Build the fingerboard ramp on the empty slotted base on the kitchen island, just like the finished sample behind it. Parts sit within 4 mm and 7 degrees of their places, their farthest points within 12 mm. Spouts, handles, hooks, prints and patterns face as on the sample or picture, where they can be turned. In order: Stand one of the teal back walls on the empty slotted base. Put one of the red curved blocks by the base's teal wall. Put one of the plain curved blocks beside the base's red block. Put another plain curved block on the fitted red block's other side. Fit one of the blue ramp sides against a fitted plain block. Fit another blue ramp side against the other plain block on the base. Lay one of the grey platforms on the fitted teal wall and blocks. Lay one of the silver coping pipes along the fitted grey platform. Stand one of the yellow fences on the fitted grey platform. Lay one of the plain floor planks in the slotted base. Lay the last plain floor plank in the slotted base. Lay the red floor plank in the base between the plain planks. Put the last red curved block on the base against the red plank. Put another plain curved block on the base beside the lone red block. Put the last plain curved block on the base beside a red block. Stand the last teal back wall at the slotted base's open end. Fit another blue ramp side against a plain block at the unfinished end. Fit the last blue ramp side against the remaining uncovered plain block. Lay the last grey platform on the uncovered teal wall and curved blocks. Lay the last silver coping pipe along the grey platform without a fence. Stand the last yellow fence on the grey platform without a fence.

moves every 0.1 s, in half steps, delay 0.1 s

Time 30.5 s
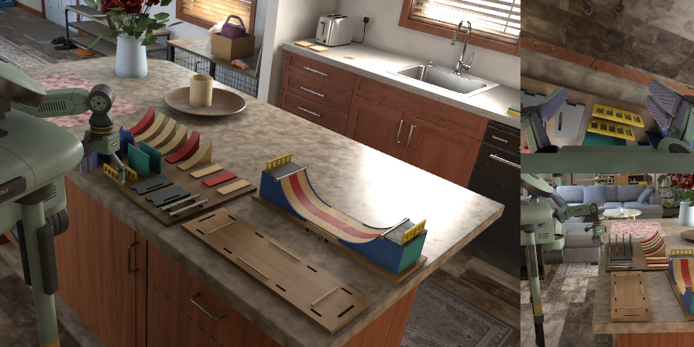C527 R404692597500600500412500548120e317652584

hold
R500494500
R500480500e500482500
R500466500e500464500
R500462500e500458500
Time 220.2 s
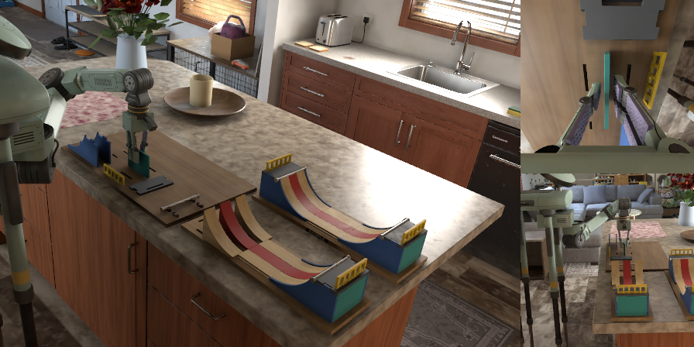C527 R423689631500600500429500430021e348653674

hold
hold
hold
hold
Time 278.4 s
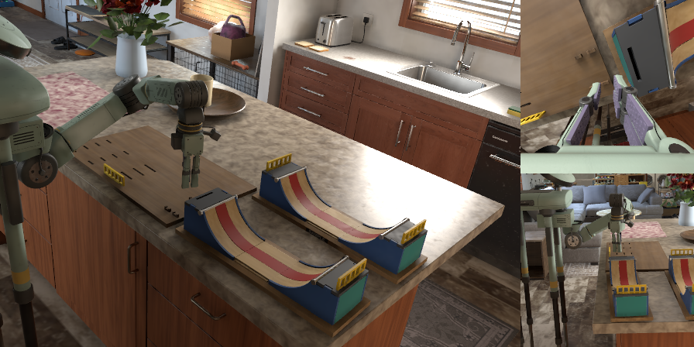C527 R466674572501600500535499406021e416642642

R429512549501538502500e463536557
R431512551501540502500e449520555
R431512551500540503500e435506553
R431512551500540503500e435512550
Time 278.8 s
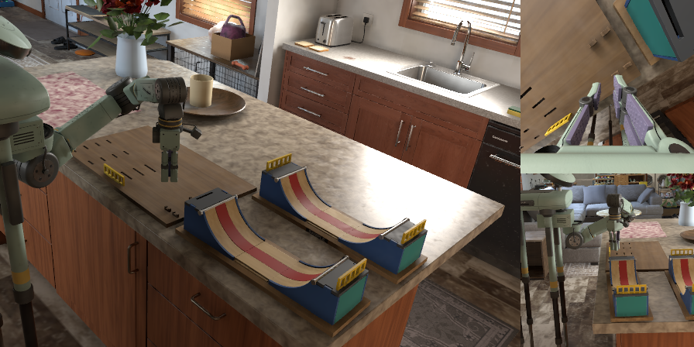C527 R452677583501600500508500400021e407647654

R431514551501538502500e428508548
R432514550501538502500e428510543
R429512549501538502500e416504541
R431512551500538503500e408502537
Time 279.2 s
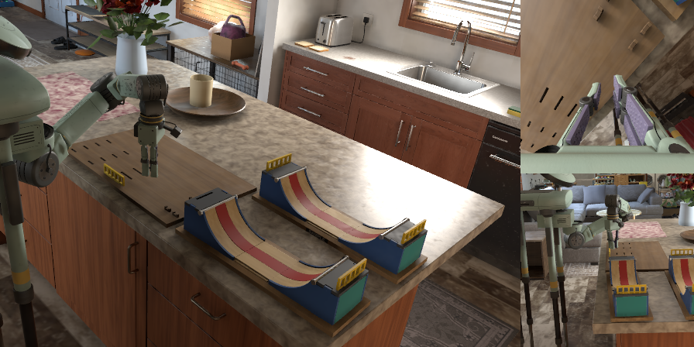C527 R440679592501600500484500401021e392649665

R432512550500538503500e401496531
R431512551500540503500e393498526
R432512550501538502500e393502519
R434512548501536502500e393506514
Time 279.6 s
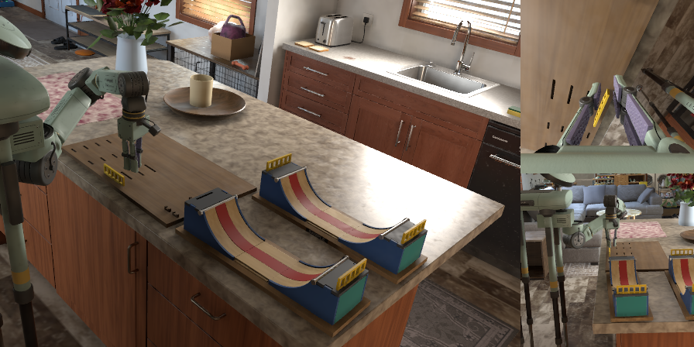C527 R424682604501600500454500411021e371649672

R435514547501536502500e393506506
R444514541500532503500e401508503
R458518528500522503500e427508499
R476518518500514500500e453508497
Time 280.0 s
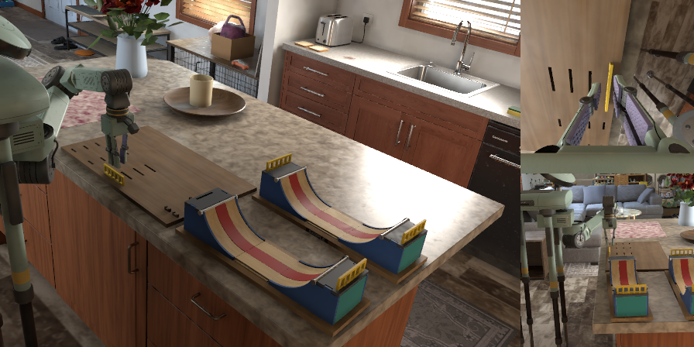C527 R410685613501600500434500425021e349651674

R490512507e479504498
Re494500499
R500500500
hold
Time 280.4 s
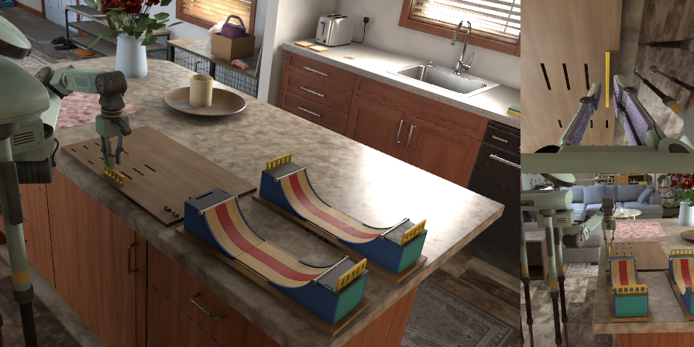C527 R407687615501600500429501430021e343652673

hold
hold
R500508500
R498520501
R497534502
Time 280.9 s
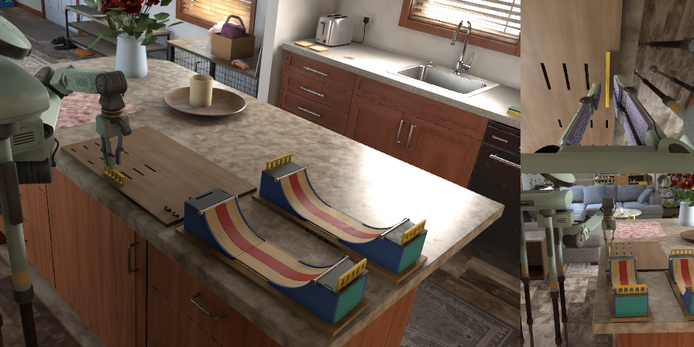C527 R407688616501600500429500430021e343653673

R497540502501502502500
R498534501
R500526500500500500500
hold
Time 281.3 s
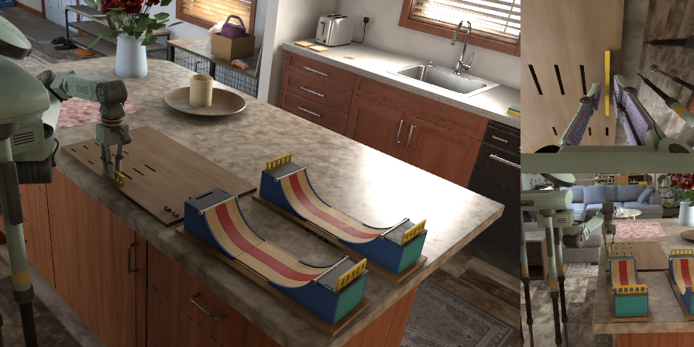C527 R407695616500600500428500430021e342656675

R500504500
hold
R500500500500500500479
hold
hold
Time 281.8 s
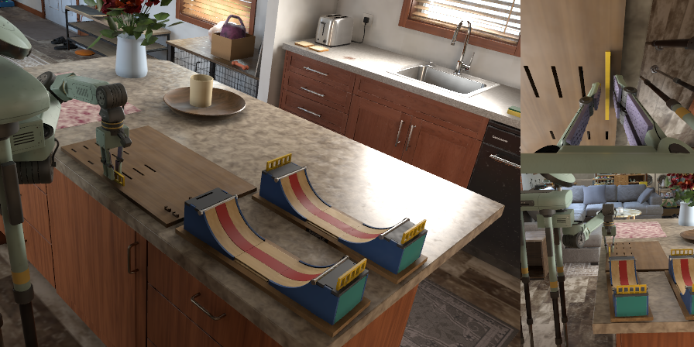C527 R407697616500600500429500430020e342657675

hold
hold
hold
hold
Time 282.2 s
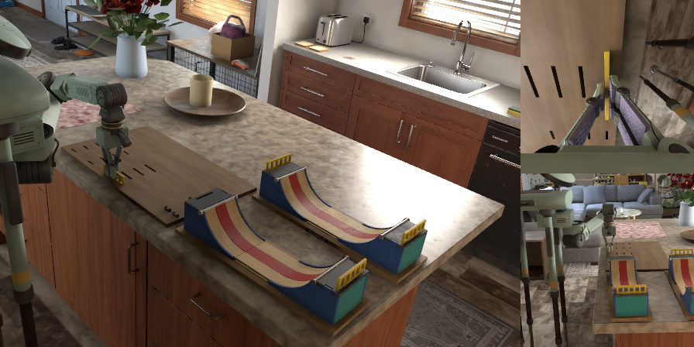C527 R407697616500600500429500430005e342657675

hold
hold
hold
R501484502
